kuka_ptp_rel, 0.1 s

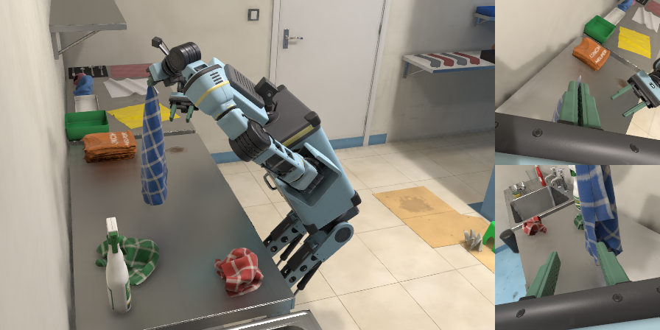R joints 126 59 -58 127 104 -47 11, 442 -90 1188, 38 86 -35, 92 -40 0, 50. L joints 160 24 -73 62 -60 78 -7, 552 52 1379, 39 -72 -58, -88 -47 -1, 3. Torso joints 349. Base. Camera 737 1601 1887, -28 -84 -46, -95 30 3

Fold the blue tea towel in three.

R: PTP_REL {A1 -1.10, A2 -1.29, A3 0.51, A4 -2.46, A5 2.57, A6 -0.81, A7 -4.73}
R: GRIP(45.0)
L: PTP_REL {A1 -0.06, A2 -0.05, A3 -0.01, A4 -0.14, A5 0.00, A6 0.02, A7 -0.11}
L: GRIP(4.9)
